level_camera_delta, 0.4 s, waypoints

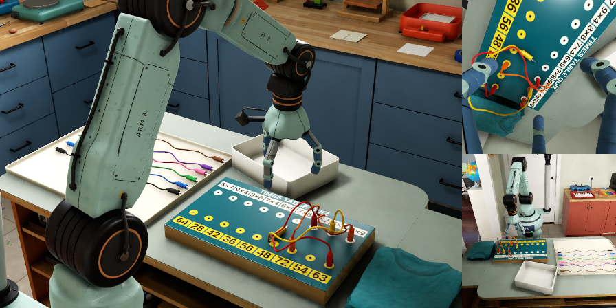R 98 670 1131, -2 100 5, 54 -3 84, 116, tips 0 -66 147, 57 33 147, -57 33 147. Base. Camera 1669, -1 49 87, 100 2 0

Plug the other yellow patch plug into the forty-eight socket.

R458517514505432497501t500500500i500500500m500500500 B500500500
